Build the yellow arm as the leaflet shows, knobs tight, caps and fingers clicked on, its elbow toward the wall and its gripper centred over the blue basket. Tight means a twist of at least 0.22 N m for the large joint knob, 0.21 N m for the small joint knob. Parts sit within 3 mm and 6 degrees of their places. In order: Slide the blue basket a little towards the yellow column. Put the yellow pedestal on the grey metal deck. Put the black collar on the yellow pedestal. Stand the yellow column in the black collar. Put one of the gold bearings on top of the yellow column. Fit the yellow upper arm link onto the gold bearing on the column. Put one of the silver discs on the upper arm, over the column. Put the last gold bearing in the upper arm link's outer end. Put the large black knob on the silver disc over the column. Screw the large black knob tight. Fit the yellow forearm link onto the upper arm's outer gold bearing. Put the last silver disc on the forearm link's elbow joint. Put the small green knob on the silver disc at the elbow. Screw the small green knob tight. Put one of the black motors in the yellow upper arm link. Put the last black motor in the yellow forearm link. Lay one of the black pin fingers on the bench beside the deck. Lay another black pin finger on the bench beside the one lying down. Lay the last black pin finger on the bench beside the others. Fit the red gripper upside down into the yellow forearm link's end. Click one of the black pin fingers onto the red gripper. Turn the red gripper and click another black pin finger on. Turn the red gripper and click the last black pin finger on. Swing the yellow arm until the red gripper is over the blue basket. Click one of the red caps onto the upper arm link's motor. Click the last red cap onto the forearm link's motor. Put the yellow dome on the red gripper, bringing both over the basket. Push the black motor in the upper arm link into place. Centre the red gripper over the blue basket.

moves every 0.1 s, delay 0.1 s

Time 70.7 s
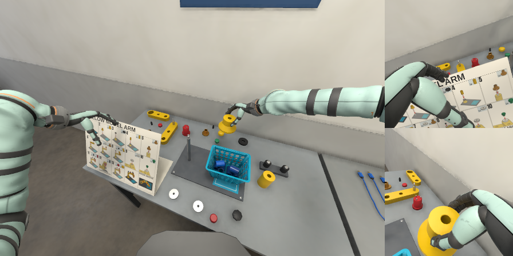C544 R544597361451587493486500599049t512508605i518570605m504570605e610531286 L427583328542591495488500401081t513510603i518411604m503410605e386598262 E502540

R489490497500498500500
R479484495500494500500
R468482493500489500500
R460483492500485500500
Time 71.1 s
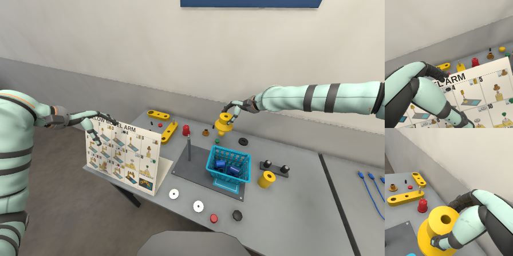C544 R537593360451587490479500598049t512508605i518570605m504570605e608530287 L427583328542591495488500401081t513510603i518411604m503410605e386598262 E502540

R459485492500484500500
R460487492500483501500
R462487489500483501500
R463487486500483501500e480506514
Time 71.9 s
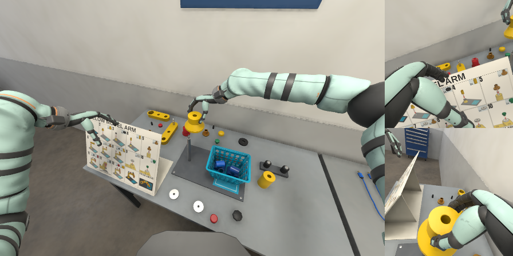C544 R502584349463587467435501576049t513508605i518570605m504570605e592536299 L427583328542591495488500401081t513510603i518411604m503410605e386598261 E502540

R488519493500497501500
R497519497
R501511499501500500500
hold
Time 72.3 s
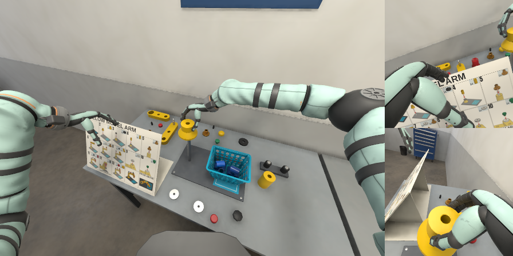C544 R497592346464586465431500573049t513508605i518570605m504570605e588542302 L427583328542591495488500401081t513510603i518411604m503410605e387598261 E502540

R501499498
Rt500520497
hold
hold
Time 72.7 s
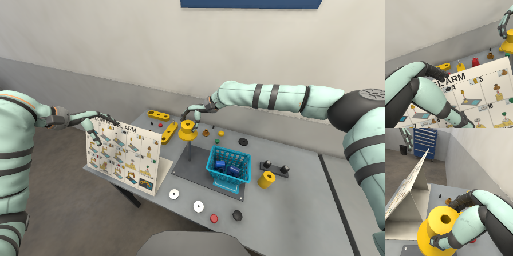C544 R497593347464587466431500573049t513508605i518570605m504570605e588542302 L427583328542591495488500401081t513510603i518411604m503410605e387598261 E502540

R503498499
R504498499
hold
hold
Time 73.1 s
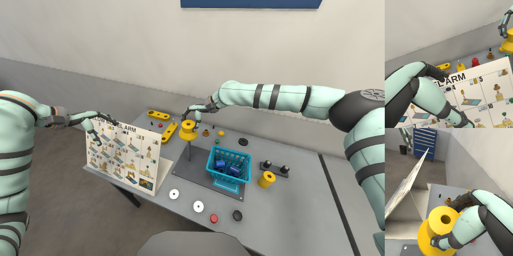C544 R498593347464587466431500573049t512508605i518569605m504570605e589542302 L427583328542591495488500401081t513510603i518411604m503410605e386598261 E502540

hold
R500505498500500499500
R500511498501500498500
R501514498
R501514498e499507501
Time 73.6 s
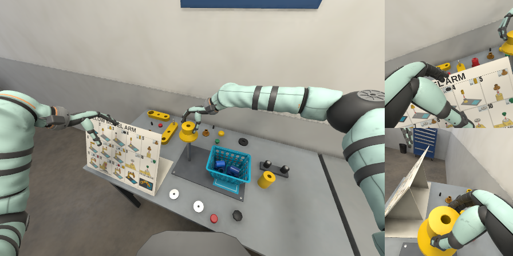C544 R498595346465587466431501573049t512508605i518569605m504570605e588543302 L427583328542591495488500401081t513510603i518411604m503410605e386598261 E502540

R501512499e497506502
R501513499
R501520499
R501529498
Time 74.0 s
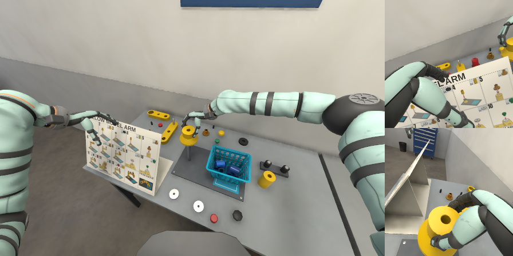C544 R498601346465588467431501573049t512508605i518569605m504570605e587546303 L427583328542591495488500401081t513510603i518411604m503410605e386598261 E502540

R501535498
R501538499t503519498i500487499
R501539498
R501539498e492527500
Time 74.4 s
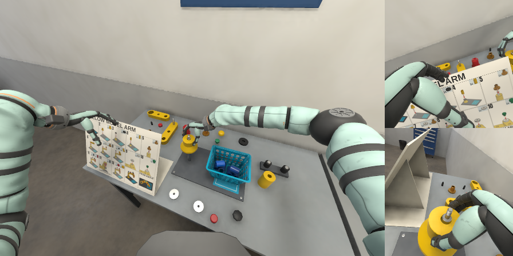C544 R498617346466588466431501573049t512508605i518569605m504570605e586556303 L427583328542591495488500401081t513510603i518411604m503410605e386598261 E502540

R501538498t502521497i499486498
R500538498
R500535498t503522497i499485498m500493499
R501529499
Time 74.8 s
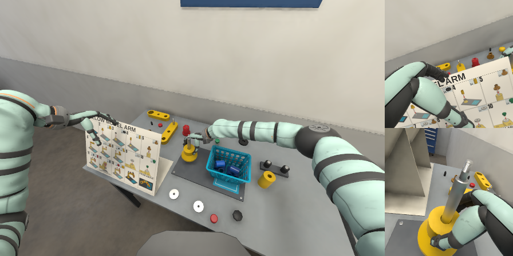C544 R498633346465588466431501573049t512508605i518570605m504570605e583569302 L427583328542591495488500401081t513510603i518411604m503410605e386598261 E502540

R501520499
R500512498
hold
Rt502521497i499486498
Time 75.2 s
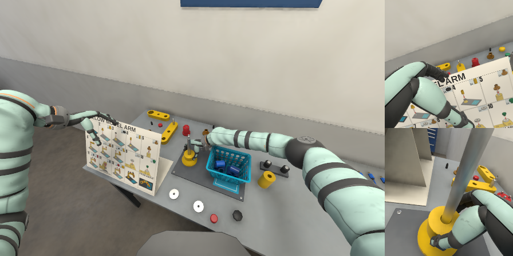C544 R498646346465588466431501573049t513508605i518569605m503570605e580578301 L427583328542591495488500401081t513510603i518411604m503410605e386598261 E502540

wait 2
R501499498t501511499i500493499m500497499
Rt501500500i501500500m501500500
Rt500499500i500501500m500501500
Rt500498500i500501500m500501500
Rt500498500i500502500m500502500
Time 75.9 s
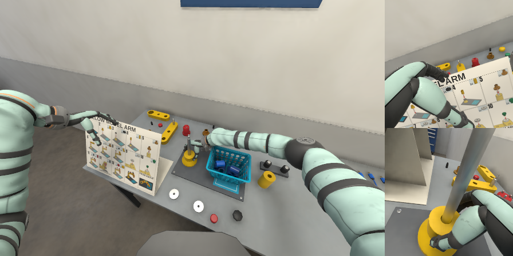C544 R498646346465588467431501573053t512506605i518572605m503572605e580578301 L427583328542591495488500401081t513510603i518411604m503410605e386598261 E502540

Rt500497500i500502500m500503500
Rt500495500i500505500m500505500
Rt500496500i500504500
Rt501498500m500502500
hold
R502494500t500496500i500504500m500504500
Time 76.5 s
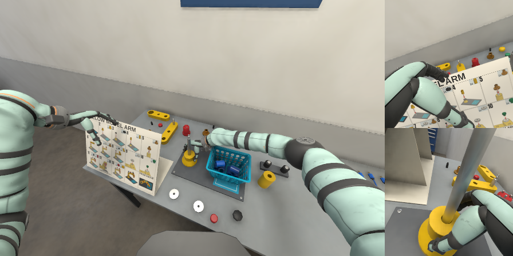C544 R498646346466588467431501573062t512502605i518577605m503577605e580578301 L427583328542591495488500401081t513510603i518411604m503410605e386598261 E502540

R503486502t500496500
R503476502
R503468500e507476505
R502461499e508470505
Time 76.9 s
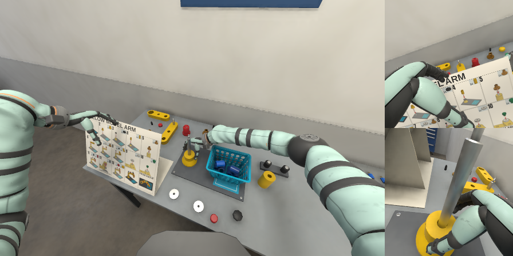C544 R499642347465588467431501573069t512498605i518580605m503580605e582574301 L427583328542591495488500401081t513510603i518411604m503410605e386598261 E502540

R501455499e507469504
R501452499e507469502
R501452499e506470501
R501453499e505472500
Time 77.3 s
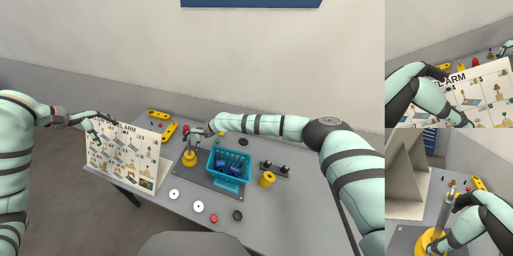C544 R499622347465588467432500573070t513498605i518580605m503581605e586559303 L427583328542591495488500401081t513510603i518411604m503410605e386598261 E502540

R501453499e504473499
R501459499
R500469498
R500480498
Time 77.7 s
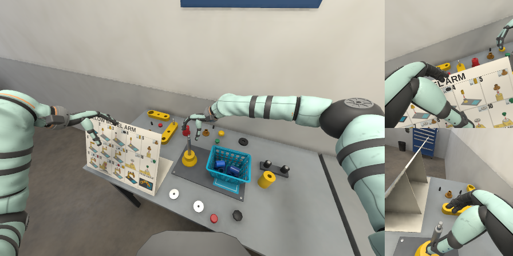C544 R499605347465588467432500573070t513498605i518580605m503581605e588547303 L427583328542591495488500401081t513510603i518411604m503410605e386598261 E502540

R501491499
hold
hold
hold
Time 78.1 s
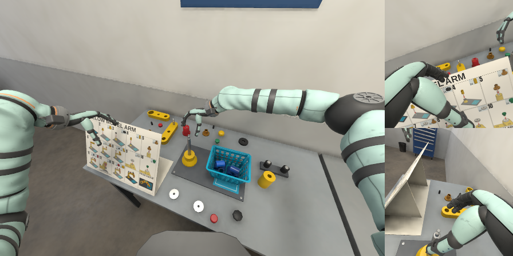C544 R499598347465588467431501573070t513498605i518580605m503581605e588544302 L427583328542591495488500401081t513510603i518411604m503410605e386598262 E502540

Rm500499500
Rt500498500i499503500m500488498
Rt500495500i497506500m501467485
Rt500493499i496507499m501462470
Rt500494499i496505499m502472462
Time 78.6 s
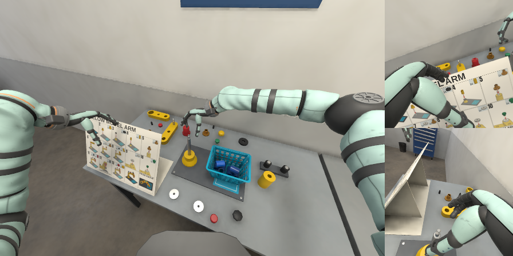C544 R499598347465588467431501573067t513495605i517584605m503565601e588544302 L427583328542591495488500401081t513510603i518411604m503410605e386598261 E502540

hold
hold
Rm500499496
hold
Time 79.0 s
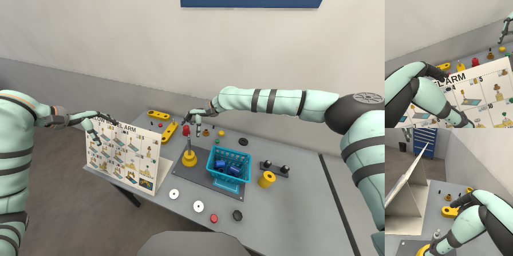C544 R499598347465588467431501573060t513490603i513587604m505537564e588544302 L427583328542591495488500401081t513510603i518411604m503410605e386598261 E502540

R508501501t500508501i500495501
R521504507500502500500i500495501
R532509512500505500500i500495501
R541514515500509500500t500509502i500494501m500500499
